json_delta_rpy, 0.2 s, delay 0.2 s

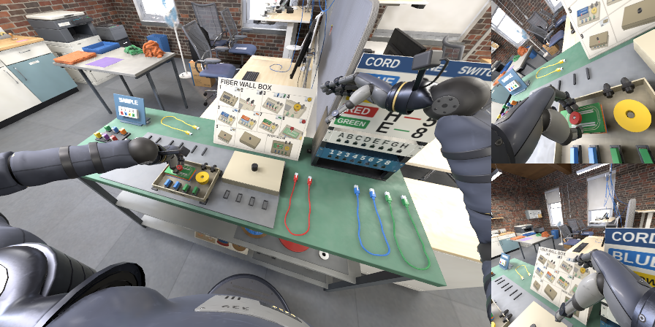R 586 -114 333, 12 75 -66, 95 11 30, 96, tips 15 -12 123, 21 106 124, 4 106 125, -13 107 122, -28 104 102. L 477 366 56, 0 0 -100, -96 -27 0, 32, tips 15 -23 124, 24 -70 126, 7 -70 125, -10 -40 66, -21 -39 60. Base. Camera 126 17 563, 64 14 -76, 21 -98 0

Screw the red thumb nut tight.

{"left": {"position": {"x": 0.2, "y": 0.1, "z": 0.3}, "rotation": {"roll": 0.1, "pitch": 0.1, "yaw": 23.5}}}
